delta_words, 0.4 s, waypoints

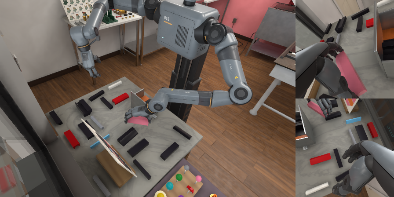R -265 589 861, 27 82 51, -2 53 -85, 71, tips 17 2 124, 28 90 125, 6 90 124, -13 40 67. L -6 758 613, 1 100 4, 98 0 -21, 96, tips 17 16 119, 30 -117 116, 6 -115 120, -19 -113 118. Base. Camera 854, 4 69 72, 100 -6 0

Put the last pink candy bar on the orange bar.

R right 0 close 1t500500500i500500500m500500500r500500500 L right 1 away 1t500481504i500508503m500512502 B500500500
